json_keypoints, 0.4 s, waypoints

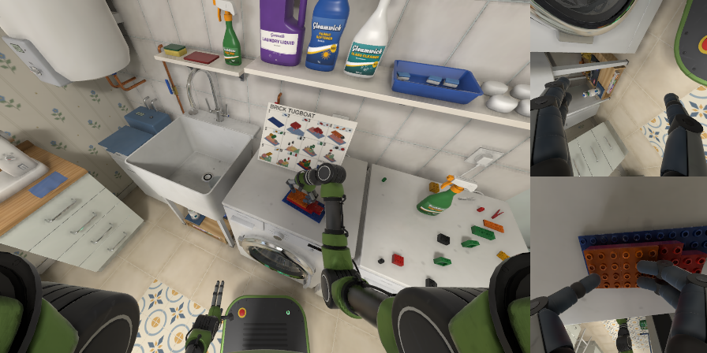R 554 -154 891, 5 5 -100, -58 -81 -7, 45, tips 0 -31 129, 12 31 133, -12 31 133. L 202 220 511, 72 0 -69, -69 0 -72, 126, tips 0 75 145, 12 -74 147, -12 -74 147. Base. Head 0 52. Camera 105 1 1595, 62 0 -78, 0 -100 0
{"right": {"points": [547.8, -160.2, 1010.3, 572.5, -127.3, 893.0, 534.9, -180.1, 888.3], "thumb": [0.0, -31.3, 129.1], "index": [11.5, 30.9, 133.2], "middle": [-11.5, 30.7, 133.1]}, "left": {"points": [115.2, 220.3, 594.6, 151.0, 220.5, 458.8, 252.3, 220.3, 564.0], "thumb": [0.0, 75.1, 145.5], "index": [11.5, -74.1, 146.5], "middle": [-11.5, -74.1, 146.5]}, "base": [0.0, 0.0, 0.000], "head": [0.001, 0.899]}

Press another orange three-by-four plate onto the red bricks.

{"right": {"points": [548.0, -161.4, 1018.7, 573.7, -124.7, 901.7, 532.1, -183.3, 896.4], "thumb": [0.0, -30.7, 129.1], "index": [11.5, 37.7, 135.7], "middle": [-11.5, 37.7, 136.0]}, "left": {"points": [115.8, 220.2, 595.1, 151.1, 220.4, 459.2, 252.8, 220.1, 564.1]}}
